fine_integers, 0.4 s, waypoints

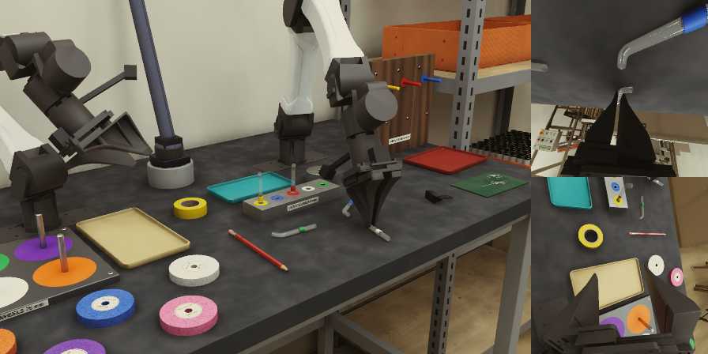R 192 -161 139, 42 46 -78, 88 0 47, 75. L 444 153 14, 50 -15 -85, 29 96 0, 7. Camera 1050 -548 417, -75 58 -33, 61 79 -1
19151,-16050,13922,19646,22094,10341,7500,44388,15302,1359,3812,25664,-1077,677

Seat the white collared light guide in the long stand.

19146,-16046,13919,19642,22100,10340,7500,42626,15441,2355,2128,26824,-1893,0
